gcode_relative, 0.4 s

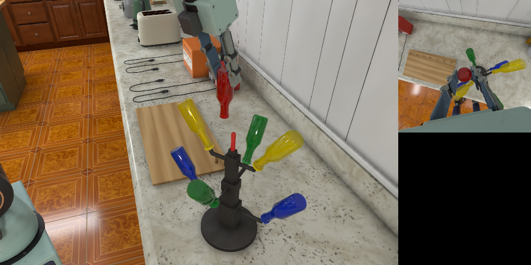R 515 -137 413, 38 3 -93, 6 -100 -1, 37. Base. Camera 101 -559 680, 51 64 -58, 77 -64 -2

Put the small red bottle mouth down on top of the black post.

G91 G1 X-30.7 Y-54.5 Z16.1 A-0.1 B0.1 C-1.5 S33.2
